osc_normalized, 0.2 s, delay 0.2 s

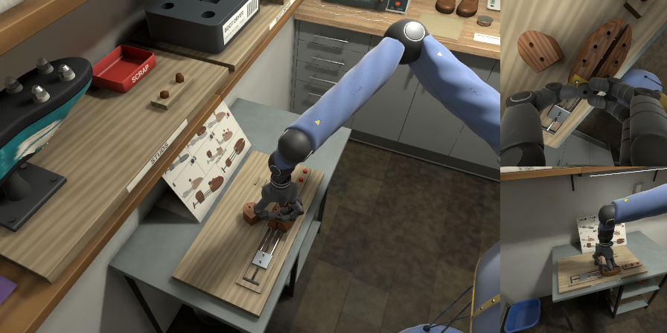R 779 -27 90, 1 0 -100, -87 -49 -1, 15, tips 0 -20 158, 15 17 159, -15 17 160. Base. Camera 536 659 1150, 29 -60 -74, -91 -41 -3

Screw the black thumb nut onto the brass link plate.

[0.001, -0.006, -0.003, 0.007, 0.003, -0.594, 1.00, 0.000, 0.000, 0.000, 0.000, 0.000, 0.000, 0.000, 0.000, 0.000, 0.000, 0.000, 0.000]
